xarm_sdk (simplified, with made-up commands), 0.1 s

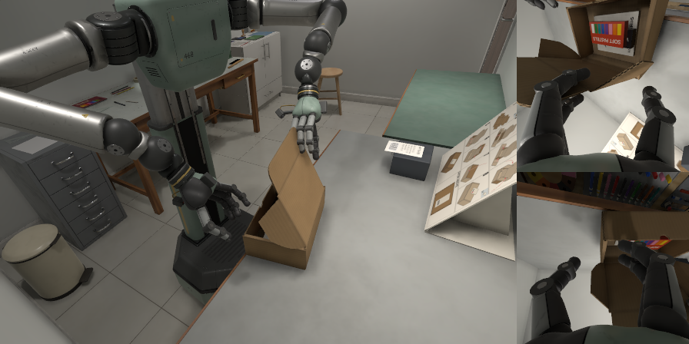R 490 -306 907, 58 26 -78, -41 91 0, 58, tips 0 -44 145, 23 31 146, 0 31 147, -23 57 146. L 539 -33 979, 35 -58 -73, -6 77 -64, 99, tips 0 73 145, 23 -27 147, 0 -44 147, -23 -38 147. Base. Camera 874 -616 1388, -55 61 -58, 78 62 -9
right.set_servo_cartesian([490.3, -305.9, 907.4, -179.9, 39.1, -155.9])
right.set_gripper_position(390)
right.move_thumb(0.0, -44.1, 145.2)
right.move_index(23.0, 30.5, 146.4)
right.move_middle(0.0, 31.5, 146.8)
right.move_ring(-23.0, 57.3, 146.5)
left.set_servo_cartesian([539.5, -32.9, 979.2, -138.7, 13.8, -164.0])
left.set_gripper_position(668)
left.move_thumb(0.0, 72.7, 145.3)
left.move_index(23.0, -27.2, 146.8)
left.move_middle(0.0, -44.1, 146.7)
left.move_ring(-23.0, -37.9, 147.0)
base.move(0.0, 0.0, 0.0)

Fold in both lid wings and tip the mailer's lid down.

right.set_servo_cartesian([496.1, -317.1, 920.8, -179.3, 42.9, -153.5])
right.set_gripper_position(318)
right.move_thumb(0.0, -35.7, 145.2)
right.move_index(23.0, 27.6, 146.4)
right.move_middle(0.0, 27.9, 146.8)
right.move_ring(-23.0, 57.4, 146.1)
left.set_servo_cartesian([521.8, -34.6, 976.7, -144.5, 21.6, -166.6])
left.set_gripper_position(547)
left.move_thumb(0.0, 72.1, 145.5)
left.move_index(23.0, -27.9, 146.8)
left.move_middle(0.0, -32.1, 146.7)
left.move_ring(-23.0, -29.8, 147.0)
base.move(0.1, 0.1, 0.0)
